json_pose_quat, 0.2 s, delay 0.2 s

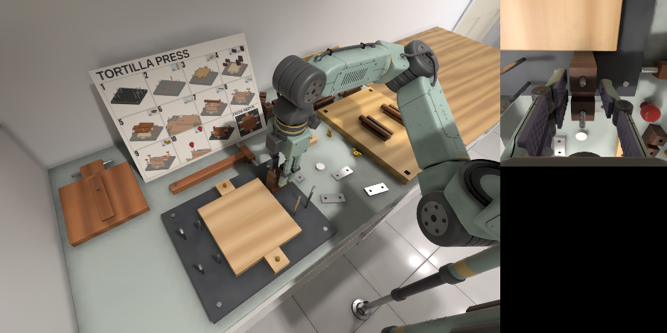R 541 204 972, -1 0 -100, 100 -1 -1, 38. Base. Camera 283 487 1444, 51 -37 -78, -56 -83 3
{"arm": {"position": [0.541, 0.204, 0.972], "rotation": [0.004, -0.709, -0.705, 0.001], "gripper": 0.038}, "base": [0.000, 0.000, 0.000]}

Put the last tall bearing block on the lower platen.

{"arm": {"position": [0.564, 0.189, 1.030]}}
